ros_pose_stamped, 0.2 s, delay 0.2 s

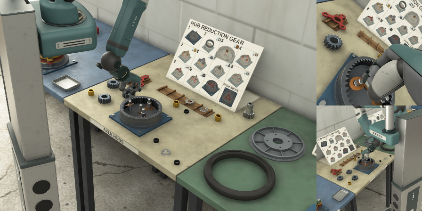R 336 129 102, -3 7 -100, 96 27 -1, 0, tips 24 47 82, 17 53 126, 6 44 78. Base. Camera -263 -1368 1084, 37 76 -54, 91 -42 3
pose: {position: {x: 0.3359, y: 0.1293, z: 0.1016}, orientation: {x: -0.605, y: -0.795, z: -0.022, w: 0.033}}
gripper: {position: 0.0000}
thumb: {thumb_x: 0.0238, thumb_y: 0.0468, thumb_z: 0.0821}
index: {index_x: 0.0167, index_y: 0.0527, index_z: 0.1259}
middle: {middle_x: 0.0058, middle_y: 0.0435, middle_z: 0.0784}
base: {forward: 0.0000, left: 0.0000, turn_left: 0.000}

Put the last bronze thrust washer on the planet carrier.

pose: {position: {x: 0.3372, y: 0.1189, z: 0.1047}, orientation: {x: -0.589, y: -0.808, z: -0.008, w: 0.014}}
thumb: {thumb_x: 0.0214, thumb_y: 0.0453, thumb_z: 0.0804}
index: {index_x: 0.0168, index_y: 0.0482, index_z: 0.1243}
middle: {middle_x: 0.0058, middle_y: 0.0440, middle_z: 0.0739}
